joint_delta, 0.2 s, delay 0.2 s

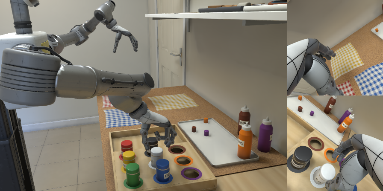R joints 34 95 -48 125 -126 48 -121, 484 -375 127, 1 1 -100, 100 0 1, 58, tips 13 14 134, 26 88 136, 7 88 135, -10 43 71. L joints 55 79 -19 120 -103 95 -131, 513 291 373, 0 0 -100, -100 0 0, 104, tips 9 10 133, 25 -112 135, 6 -113 135, -11 -113 131. Torso joints 733. Base. Camera 256 -1116 568, 23 92 -32, 97 -26 -4

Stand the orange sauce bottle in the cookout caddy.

R578473526467583592463496t500503500i500498500m500498500r500500499 L500500500499500500500500 B500500500
